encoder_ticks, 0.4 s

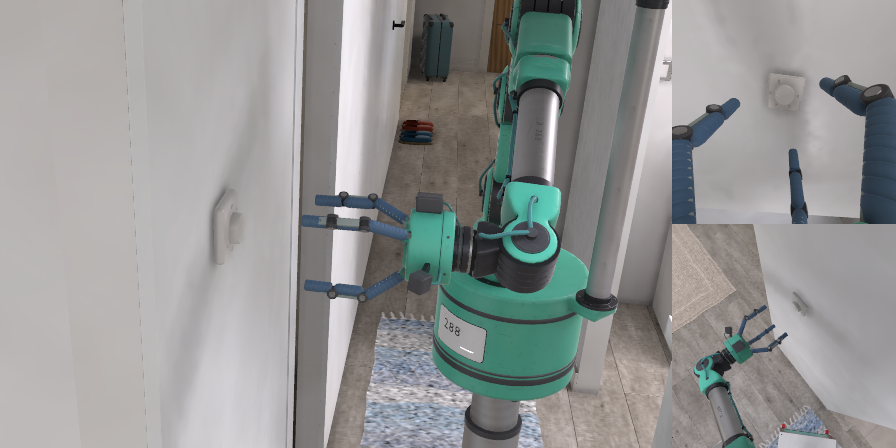R joints -41 20 21 80 -92 86 160, 821 295 1540, 71 -70 0, 54 54 64, 128. Torso joints 269. Camera 1481 1182 2059, -57 -71 -41, -79 61 4
1582,2270,2288,2953,999,3029,3871,128,269

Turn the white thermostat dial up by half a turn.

done
